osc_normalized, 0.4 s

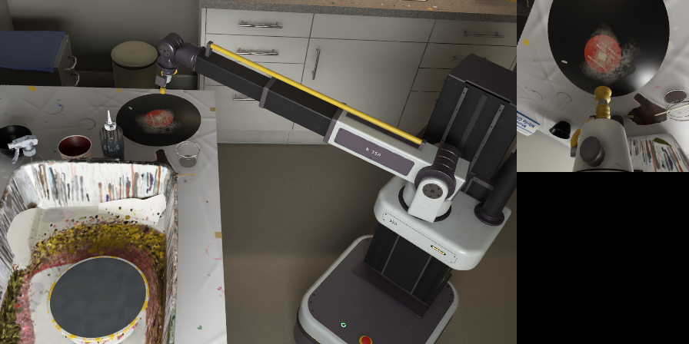R 294 -899 138, 5 -18 -98, -33 93 -19, 40. Camera 1304 235 1249, -59 -41 -70, -64 76 10

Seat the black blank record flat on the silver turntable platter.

[-0.062, -0.121, -0.280, 0.222, 0.051, -0.025, -1.00]
